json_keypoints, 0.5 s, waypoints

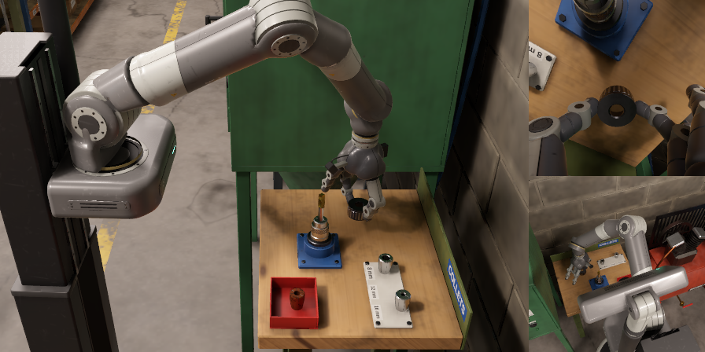R 581 195 78, 0 0 -100, -51 86 0, 47, tips 0 -36 175, 30 102 173, 0 34 177, -30 108 170. Camera 420 -1082 1028, -4 82 -56, 100 5 0
{"arm": {"points": [580.5, 194.7, 198.5, 598.1, 166.3, 78.5, 563.8, 223.7, 78.5], "thumb": [0.0, -36.4, 175.2], "index": [30.3, 102.3, 173.0], "middle": [0.0, 33.7, 177.3], "ring": [-30.3, 108.0, 170.0]}}

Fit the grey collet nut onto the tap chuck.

{"arm": {"points": [552.3, 163.8, 308.5, 573.8, 148.6, 188.5, 531.1, 178.6, 188.4], "thumb": [0.0, -13.9, 168.5], "index": [30.3, 95.8, 176.3], "middle": [0.0, -0.3, 165.3], "ring": [-30.3, 102.9, 173.1]}}
